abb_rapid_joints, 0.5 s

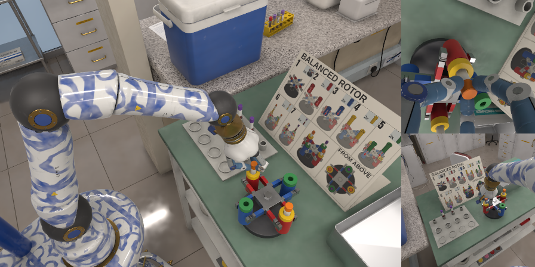R joints 20 10 -15 110 1 41 0, 450 -276 1049, 27 -23 -94, 76 -54 35, 15, tips 0 -15 145, 12 7 146, -16 8 146. Torso joints 522. Camera 8 -484 1741, 50 43 -76, 59 -81 -7
MoveAbsJ [20.2,9.5,-15.4,109.6,1.0,40.8,0.1], vmax, fine, tool0;
g_MoveTo 15.0;
Set_thumb [0.0,-14.5,145.5];
Set_index [12.4,7.3,145.8];
Set_middle [-15.7,7.8,145.8];
Set_torso [521.9];

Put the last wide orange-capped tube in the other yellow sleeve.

MoveAbsJ [18.7,9.1,-14.8,104.9,0.1,45.8,1.7], vmax, fine, tool0;
g_MoveTo 21.6;
Set_thumb [0.0,-17.4,145.8];
Set_index [15.9,8.9,146.3];
Set_middle [-18.4,9.3,146.1];
